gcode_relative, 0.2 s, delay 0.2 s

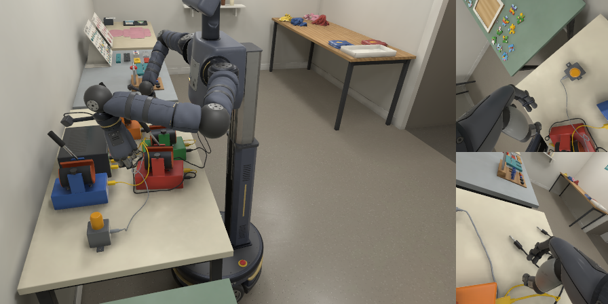R 250 -457 874, 12 -4 -99, -60 -80 -4, 27, tips 15 25 124, 23 68 125, 6 68 126, -10 41 66, -22 39 59. L 440 371 1133, -24 -63 -74, 14 -78 61, 29, tips 15 -25 124, 23 -68 126, 6 -69 125, -10 -40 66, -22 -39 59. Base. Camera 457 1328 1711, -30 -80 -52, -94 33 4

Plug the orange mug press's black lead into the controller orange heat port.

T1 G91 G1 X-7.9 Y-14.2 Z-0.6 A-0.5 B0.3 C-4.7 S27.7
T2 G91 G1 X0.0 Y0.0 Z0.0 A0.0 B0.0 C0.0 S29.0
